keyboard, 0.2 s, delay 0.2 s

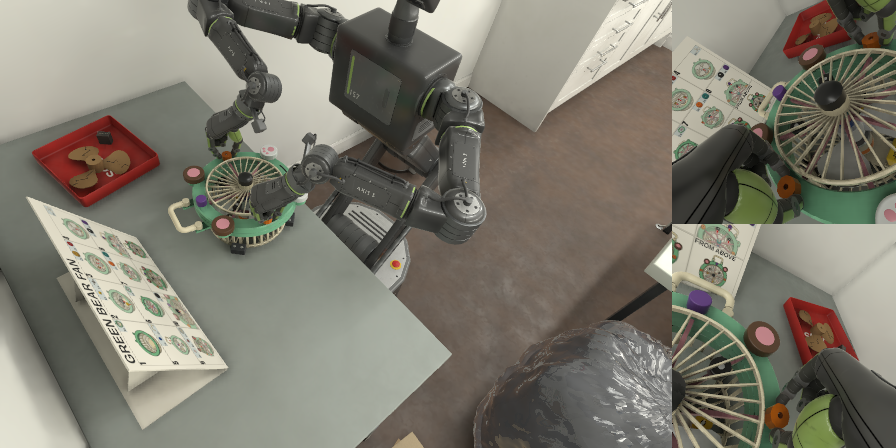R -192 831 836, 0 100 2, -98 0 -17, 12, tips 9 26 124, 16 61 126, 6 43 72, -10 40 63, -21 40 57. L -63 829 644, 0 100 0, 100 0 4, 9, tips 17 -31 125, 15 -67 125, 6 -43 71, -10 -40 63, -21 -39 57. Base. Camera 962, 9 79 60, 99 -12 0

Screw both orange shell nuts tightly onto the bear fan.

R> f1 w1 q20 l1 x2 thumb 5 8 0 index 0 -5 0 middle 0 0 2 ring 0 0 3 little 0 -1 3 L> a1 w1 q20 x1 thumb -2 -5 0 middle 0 0 3 ring 0 0 3 little 0 0 2
